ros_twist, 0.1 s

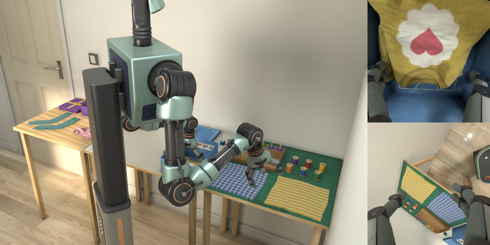R 434 -269 1049, 42 0 -91, -85 34 -40, 92, tips 0 -55 146, 12 54 147, -12 54 147. L 366 272 831, 0 0 -100, -61 80 0, 126, tips 0 88 137, 12 -87 138, -12 -87 139. Base. Camera -313 -1114 1819, 38 81 -44, 91 -42 0

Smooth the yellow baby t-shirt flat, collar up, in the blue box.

right_twist: {linear: {x: 0.000, y: 0.000, z: 0.000}, angular: {x: 0.00, y: 0.00, z: 0.00}}
right_gripper: {position: 0.092}
right_thumb: {thumb_x: 0.000, thumb_y: 0.000, thumb_z: 0.000}
right_index: {index_x: 0.000, index_y: 0.000, index_z: 0.000}
right_middle: {middle_x: 0.000, middle_y: 0.000, middle_z: 0.000}
left_twist: {linear: {x: 0.000, y: -0.008, z: -0.022}, angular: {x: 0.00, y: 0.00, z: 0.00}}
left_gripper: {position: 0.126}
left_thumb: {thumb_x: 0.000, thumb_y: 0.000, thumb_z: 0.000}
left_index: {index_x: 0.000, index_y: 0.000, index_z: 0.000}
left_middle: {middle_x: 0.000, middle_y: 0.000, middle_z: 0.000}
cmd_vel: {linear: {x: 0.000, y: 0.000}, angular: {z: 0.00}}
